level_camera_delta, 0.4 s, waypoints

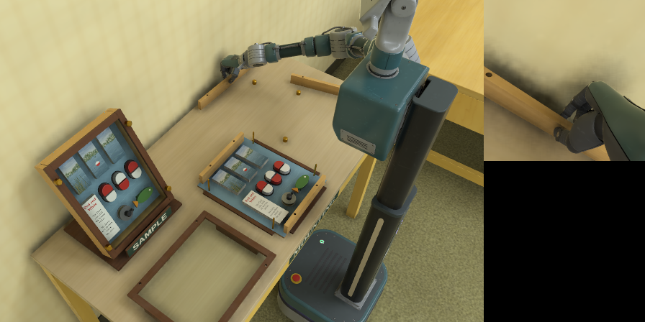R -57 1286 1492, -13 99 10, -77 -16 62, 2, tips 15 34 124, 16 58 125, 7 44 70, -10 40 62, -21 39 56. Base. Camera 1326, 0 77 63, 100 0 0

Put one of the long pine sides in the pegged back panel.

R501471498500497500498t501512496i502489496m500500496r500500496l500501497 B500500500
